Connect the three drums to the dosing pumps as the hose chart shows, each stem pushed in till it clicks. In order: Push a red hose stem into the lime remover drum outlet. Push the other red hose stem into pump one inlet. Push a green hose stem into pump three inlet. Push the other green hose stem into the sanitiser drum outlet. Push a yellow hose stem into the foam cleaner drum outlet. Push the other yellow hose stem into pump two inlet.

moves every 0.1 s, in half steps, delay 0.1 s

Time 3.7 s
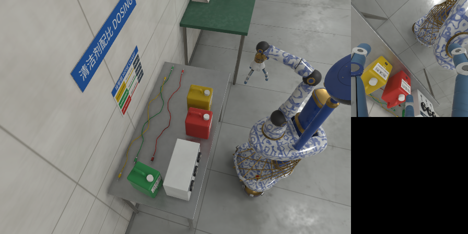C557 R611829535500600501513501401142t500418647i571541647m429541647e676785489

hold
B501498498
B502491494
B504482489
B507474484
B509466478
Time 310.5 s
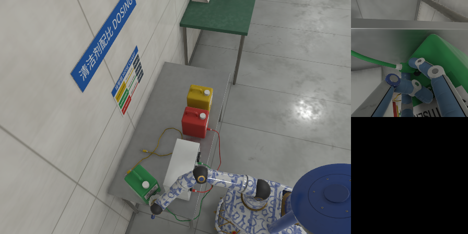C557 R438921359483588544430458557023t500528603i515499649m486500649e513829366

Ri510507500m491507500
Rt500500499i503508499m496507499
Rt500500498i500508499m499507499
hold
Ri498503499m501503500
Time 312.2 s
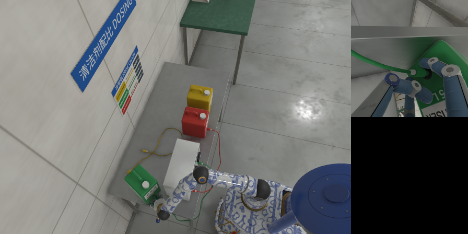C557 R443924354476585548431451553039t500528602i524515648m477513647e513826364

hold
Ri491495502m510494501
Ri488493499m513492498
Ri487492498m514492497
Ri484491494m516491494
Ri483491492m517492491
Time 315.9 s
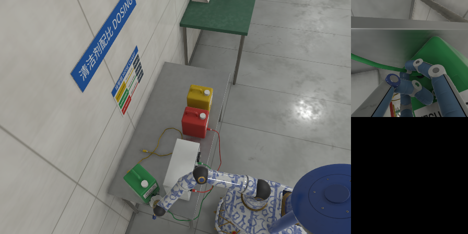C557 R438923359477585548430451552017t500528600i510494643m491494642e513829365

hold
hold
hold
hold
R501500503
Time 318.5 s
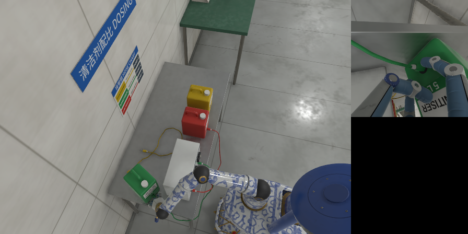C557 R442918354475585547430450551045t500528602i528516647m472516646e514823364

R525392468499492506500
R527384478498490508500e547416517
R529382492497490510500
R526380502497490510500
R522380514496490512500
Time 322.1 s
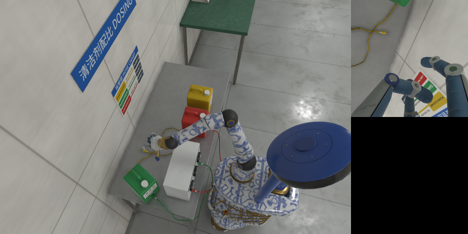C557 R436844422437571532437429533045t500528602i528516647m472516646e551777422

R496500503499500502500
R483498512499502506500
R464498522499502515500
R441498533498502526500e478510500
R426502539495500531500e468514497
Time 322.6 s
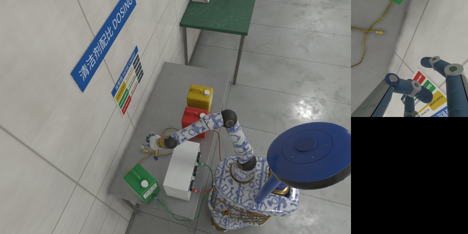C557 R432844424434568533441427534045t500528602i528516647m472516646e549778423

R417506539493496535500e460518495
R416520533493488532500e454524494
R424536522492480525500e449526490
R439558509492474512500e446528486
R459582501491470495500e444532483
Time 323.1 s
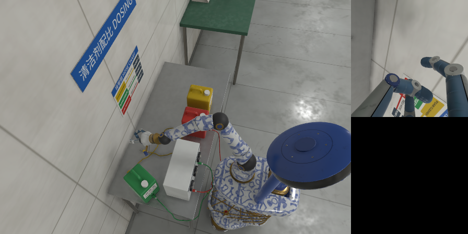C557 R411847432417550524459416535045t500528602i528516647m472516646e538784421

R484604501493470478500e446534479
R511618510498476465500e449532476
R536616523502486456500e455530473
R553604538507494452500e463526468
R559582548511500452500e468520466
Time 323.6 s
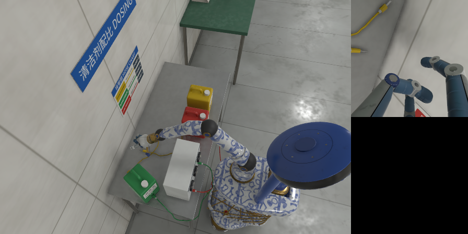C557 R409875434426567504436428528045t500528603i528516647m472516646e524792416

R554556548515506458500e473516469
R543534540514508469500
R527518527509506482500
R512506511505504491500
hold
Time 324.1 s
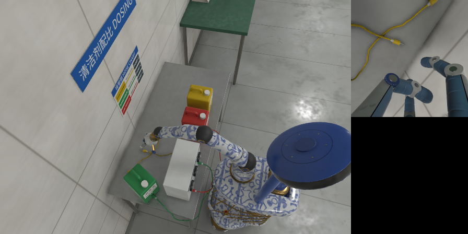C557 R422889444451586513417449524045t500528602i528516647m472516646e519796410

hold
hold
R497522505
R494548508500498500500
R491578513
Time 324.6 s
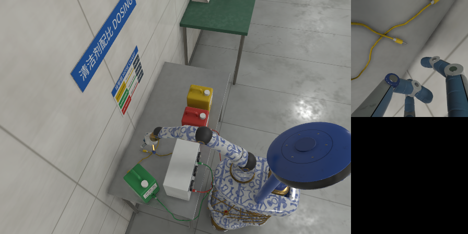C557 R422891445452587514417450524045t500528602i528516647m472516646e518797409

R490594515
R488600514
R488592510
R491574504
R496550503
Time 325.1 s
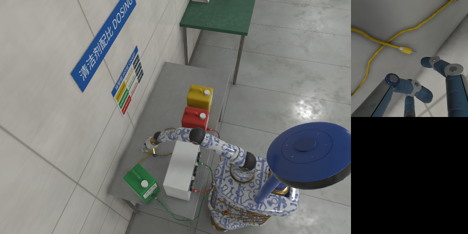C557 R419914448453587514416451524045t500528603i528516647m472516646e510811415

R497524501
R500508500
hold
hold
R490512502
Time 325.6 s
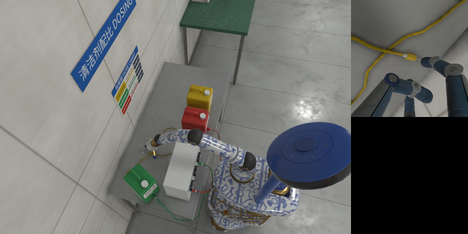C557 R418921449452587514417450524045t500528602i528516647m472516646e508816416

R480526503500498500500
R476540503
R479546503499498502500
R486542502
R493532501
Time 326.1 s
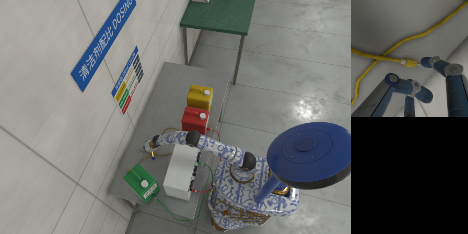C557 R414928449452587513416450523045t500528602i528516647m472516646e505824418

R497516501
hold
hold
hold
Ri491495502m509495502
hold
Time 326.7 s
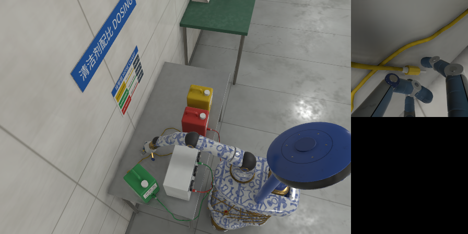C557 R413933449451586513417450523045t500528602i528516647m472516646e504828418

Ri491495502m509495502
Ri489494500m510494501
Ri488493498m511493499
Ri489493498m511493498
Ri488493496m513493496
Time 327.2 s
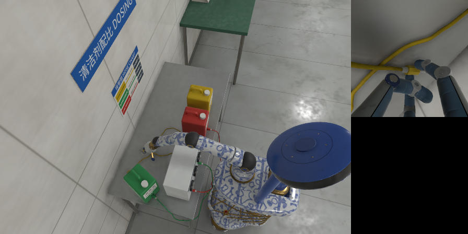C557 R413933450451586513417450523026t500528603i515509649m484509649e504828418

Ri484493494m516492494
Rm515494494
hold
Ri484497494m515496494
hold
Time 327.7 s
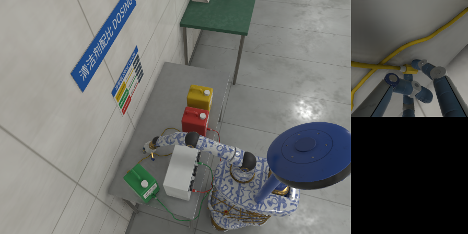C557 R413932450451586513417449523023t500528603i514504650m485505650e504828418

hold
R502492501
R502480501500502500500
R501462503501504503500
R500450504502504505500
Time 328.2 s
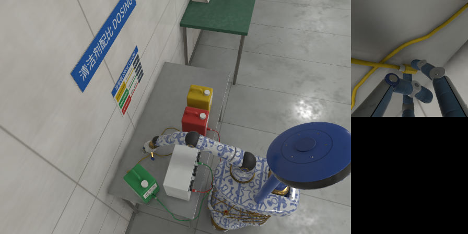C557 R413930450451586513417449524022t500528602i513504650m485504650e504826418

R501438507503504508500
R503430508503504508500
R506418510504504511500
R509406513504506513500
R511396519505506516500
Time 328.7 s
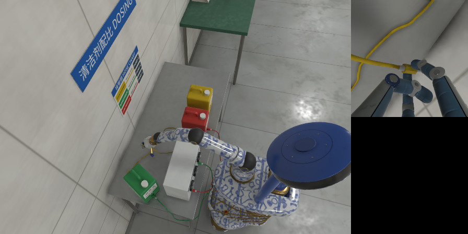C557 R414911452444581518423442525022t500528602i513504650m485504650e509814417

R511390522507506517500
R513388522507506517500
R515388523508506520500
R517386524508506520500
R517386524509506522500
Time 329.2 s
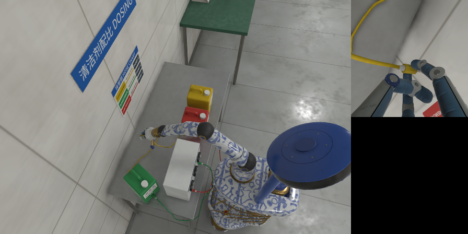C557 R417882458433569526435428525022t500528603i513504650m485504650e521796415

R520386523509506522500
R520388526509506522500
R521390524509506522500
R522388527511506523500
R523390525511506523500
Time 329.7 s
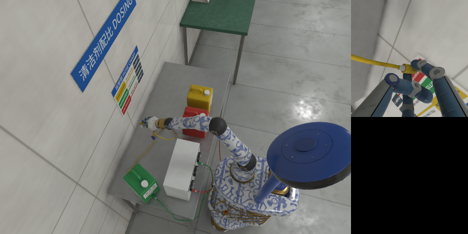C557 R422852464422552535453415522022t500528602i513504650m485504650e536782414

R525388526512506524500
R528390525512506524500
R528390525512506524500
R528392523512506524500
R528390523513506522500
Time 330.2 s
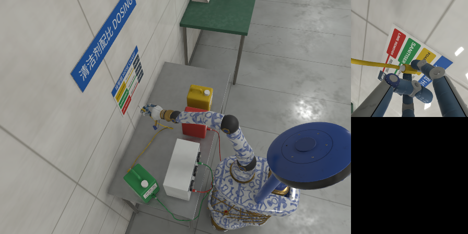C557 R429822472415530544473405514022t500528602i513504650m485504650e550774412

R530390524513506522500
R530392524514506525500
R530392524514506525500
R531390523514506525500
R534390522514506525500
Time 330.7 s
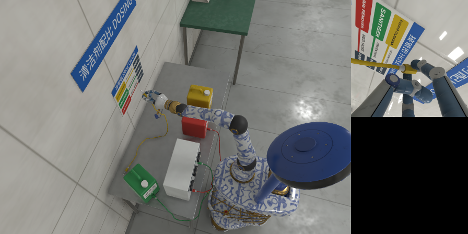C557 R437792478414506551495400503022t500528603i513504650m485504650e560770408

R534392522515506523500
R537392521515506523500
R537390521515506523500
R537392521515508523500
R537390519517508524500
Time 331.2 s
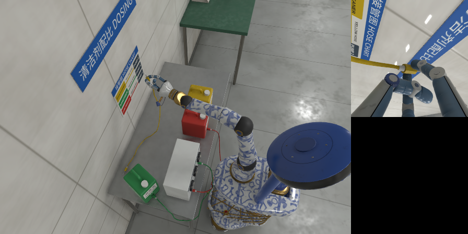C557 R446762484418481554516402490022t500528603i513504650m485504650e565768405

R538394517517506524500
R538394517517506524500
R538394517516506522500
R539396515516506522500
R538404513517506520500
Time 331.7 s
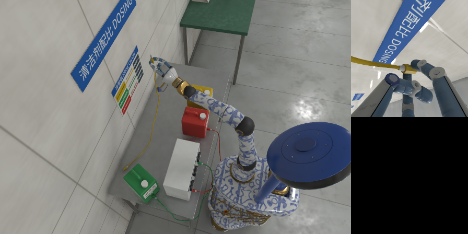C557 R457734488427458554534409474022t500528602i513504650m485503650e567768405

R536412514515506519500
R530424511512504517500
R527434509511504514500
R523444507510504512500
R520454506509502509500
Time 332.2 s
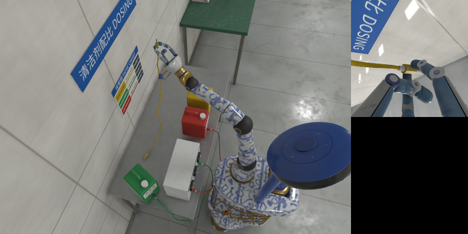C557 R465712491437442552545419463022t500528602i513504650m485503650e565769407

R515464505507502508500
R512474504505502507500
R505486503
R503494499
hold
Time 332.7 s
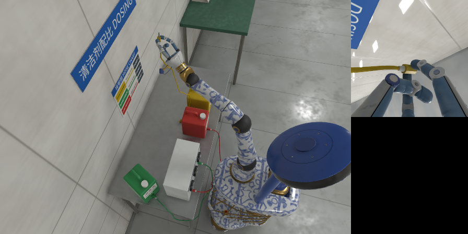C557 R468705492441436550549423459022t500528603i513504650m485503650e564769409

hold
hold
hold
hold
hold
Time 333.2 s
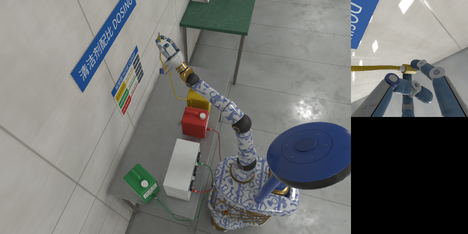C557 R469705492441436550549423459022t500528602i513504650m485503650e564769409

hold
hold
hold
hold
hold
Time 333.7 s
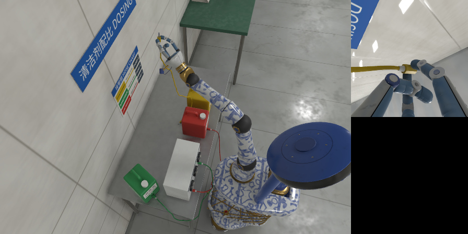C557 R469705492441436550549423459022t500528602i513504650m485503650e564769409

hold
hold
hold
hold
hold
